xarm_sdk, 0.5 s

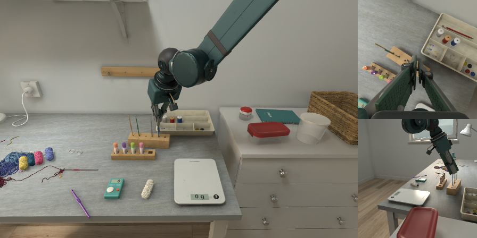R 12 -960 148, -14 -42 -89, -95 31 0, 3. Camera 500 -370 560, -64 -60 -48, -69 72 1
arm.set_servo_cartesian([12.4, -960.2, 148.1, 179.7, -26.6, -108.1])
arm.set_gripper_position(18)

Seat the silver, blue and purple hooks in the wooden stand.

arm.set_servo_cartesian([15.9, -962.3, 136.2, 178.0, -25.7, -107.3])
arm.set_gripper_position(0)
